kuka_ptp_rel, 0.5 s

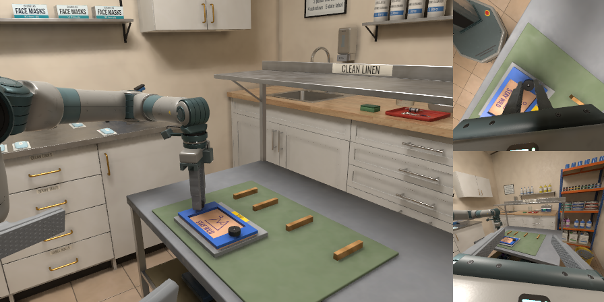R joints -4 41 42 142 -71 65 -8, 419 -284 310, 58 81 -7, 79 -58 -21, 128. L joints 67 64 -70 123 -99 94 -140, 485 350 55, 0 0 -100, 29 96 0, 29. Torso joints 693. Base. Camera 514 -543 479, 6 95 -30, 100 -7 -4

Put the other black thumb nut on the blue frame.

L: PTP_REL {A1 -0.03, A2 -0.02, A3 0.03, A4 -0.03, A5 0.02, A6 0.03, A7 -9.83}
L: GRIP(0.0)
